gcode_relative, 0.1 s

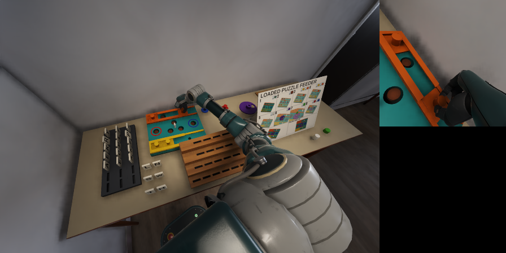R 615 -337 57, 0 0 -100, 100 7 0, 7, tips 16 31 124, 16 61 125, 6 45 62, -10 43 56, -22 41 51. Base. Head -35 54. Camera 113 -46 691, 48 -33 -82, -57 -82 0

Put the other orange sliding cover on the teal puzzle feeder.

G91 G1 X3.4 Y9.4 Z0.2 A0.0 B0.0 C0.0 S0.0
